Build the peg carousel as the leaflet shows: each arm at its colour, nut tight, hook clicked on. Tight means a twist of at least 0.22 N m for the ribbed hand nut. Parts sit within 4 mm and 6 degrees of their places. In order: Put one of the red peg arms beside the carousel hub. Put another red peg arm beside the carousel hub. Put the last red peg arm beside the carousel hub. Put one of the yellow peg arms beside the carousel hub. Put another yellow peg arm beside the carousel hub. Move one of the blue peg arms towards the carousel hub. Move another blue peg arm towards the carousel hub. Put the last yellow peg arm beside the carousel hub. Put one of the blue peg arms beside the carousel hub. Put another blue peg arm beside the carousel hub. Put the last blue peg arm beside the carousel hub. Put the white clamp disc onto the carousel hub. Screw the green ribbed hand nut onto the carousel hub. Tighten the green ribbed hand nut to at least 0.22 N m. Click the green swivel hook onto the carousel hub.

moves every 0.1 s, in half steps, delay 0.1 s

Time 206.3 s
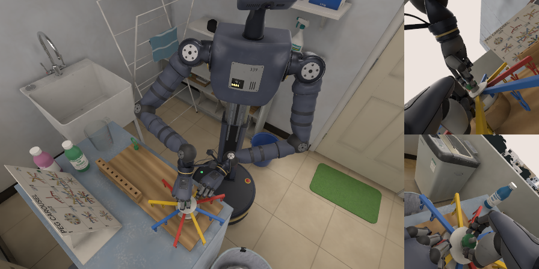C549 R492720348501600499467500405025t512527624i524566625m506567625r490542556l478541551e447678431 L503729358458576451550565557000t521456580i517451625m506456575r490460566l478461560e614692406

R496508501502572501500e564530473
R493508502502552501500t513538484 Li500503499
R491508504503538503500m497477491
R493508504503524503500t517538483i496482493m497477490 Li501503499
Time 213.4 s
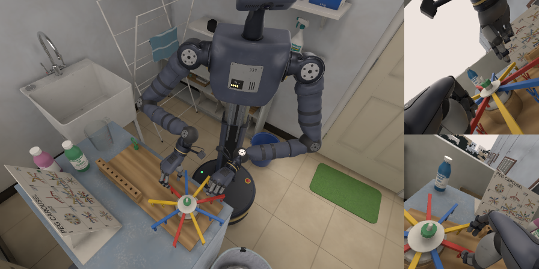C549 R475712366500598479423487437038t514520624i524574626m506573626r490540566l478539560e439677451 L514722359458577451550564558000t521456580i517453624m506456575r490460566l478461560e626689405

R501500502 L499500502
hold
hold
hold
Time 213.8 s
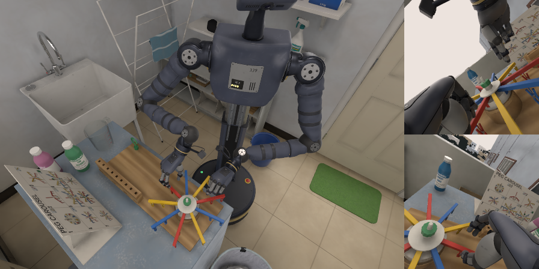C549 R476712367500598479423487437038t514520624i524574626m506573626r490540566l478539560e439677452 L514722359458577451550564558000t521456580i517453624m506456575r490460566l478461560e626689405

Re516514511
R502500499e538534526
Re556546537
Re564546539
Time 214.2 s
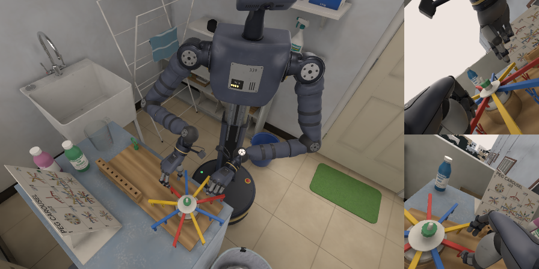C549 R476712367501598479423487437038t514520624i524574626m506573626r490540566l478539560e443680454 L514722359458577451550564558000t521456580i517453624m506456575r490460566l478461560e626689405

Re571544537
Re576542534
Re582538532
Re585532529
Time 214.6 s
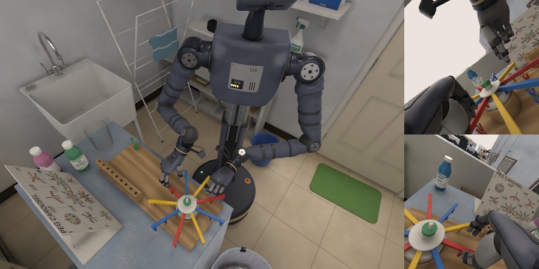C549 R476712367501598479423487437038t514520624i524574626m506573626r490540566l478539560e458690462 L514722359458577451550564558000t521456580i517453624m506456575r490460566l478461560e626689405

Re563520518
hold
R498500499
hold
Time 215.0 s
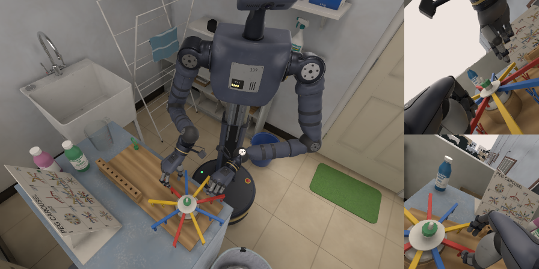C549 R476712367500598479423487437038t514520624i524574626m506573626r490540566l478539560e470694466 L514722359458577451550564558000t521456580i517453624m506456575r490460566l478461560e626689405

hold
R473500536495502505500 L542498483
R444500573491504510500 L585496466e576468490
R430502590492506512500 L605494459e590458490
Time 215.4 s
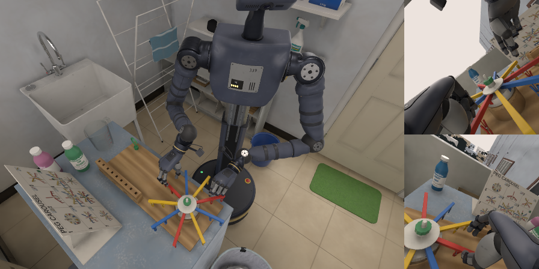C549 R471712371498597477423484439038t514520624i524574626m506573626r490540566l478539560e469694469 L519722356459577451550564558000t521456580i517453624m506456575r490460566l478461560e629688405

R431502588496506513500 L603492461e586454498
R430504584501506513500 L601488460e580452502
R429506582504506509500 L599482458e578448504
R427508581505506504500 L595472459e574442503
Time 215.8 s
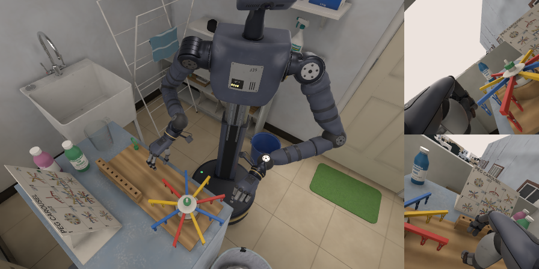C549 R456713390488596475422476442038t514520624i524574626m506573626r490540566l478539560e459683492 L541719348458577451550564558000t521456580i517453624m506456575r490460566l478461560e647678404

R426506583507504498500 L592460462e570436503
R426508585505500491500 L587446467e566430502
R428508585501498484500 L578438468e560430503
R426510585498498479500e504396580 L562444474e547438503
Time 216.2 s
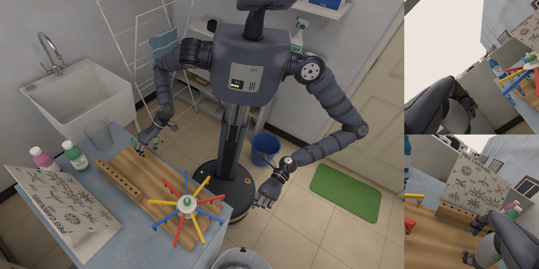C549 R440715408492597478421481442038t514520624i524574626m506573626r490540566l478539560e451664510 L561710340458577451550564558000t521456580i517453624m506456575r490460566l478461560e663665405

R426512583494498477500e535422573 L547456480
R435510575492498479500e554452559 L526476489
R444508565490498483500e565488542
R448508558490500483500e566510529 L500500500
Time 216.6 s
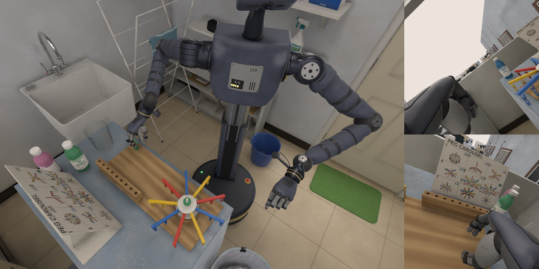C549 R426717425509596474420491441038t514520624i524574626m506573626r490540566l478539560e455646525 L569702336458577452550564558000t521456580i517453624m506456575r490460566l478461560e670654405

R451512555488500482500e551512519
R452512553488498482500e530506511
R454514553488498484500e515504504
R456520552488498484500e506506500
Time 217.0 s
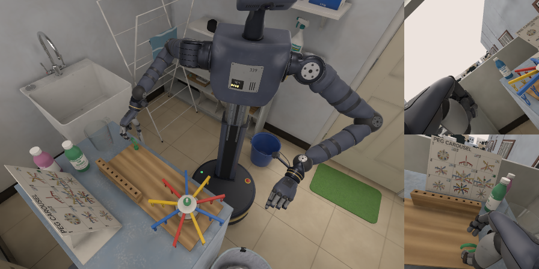C549 R416719437521592467419497441038t514520624i524574626m506573626r490540566l478539560e465647530 L569702336458577451550564558000t521456580i517453624m506456575r490460566l478461560e670654405

R454526551486498484500e512530489
R464526540487498486500e520552481
R484522518e520546483
R499516504499498498500e512528489
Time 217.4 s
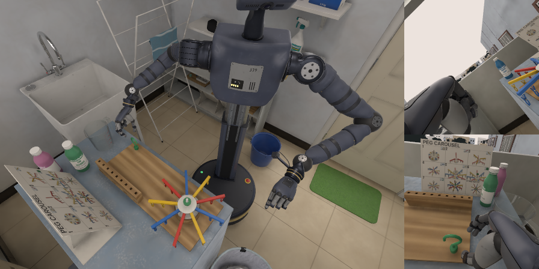C549 R408724446531586459420500440038t514520624i524574626m506573626r490540566l478539560e469653528 L569702336458577451550564558000t521456580i517453624m506456575r490460566l478461560e670654405

hold
hold
R501500498
hold
